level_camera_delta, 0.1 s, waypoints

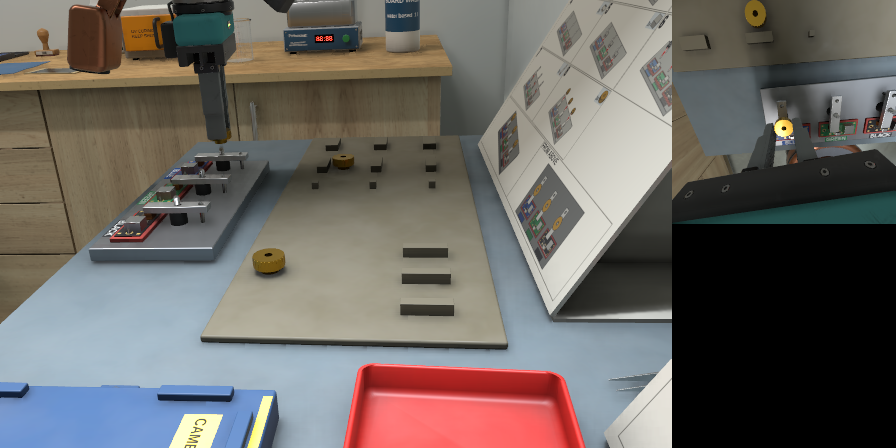R -141 163 698, 0 100 0, 4 0 -100, 24. Camera 230, -2 38 92, 100 5 0

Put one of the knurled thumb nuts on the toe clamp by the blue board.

R500502500500500500495
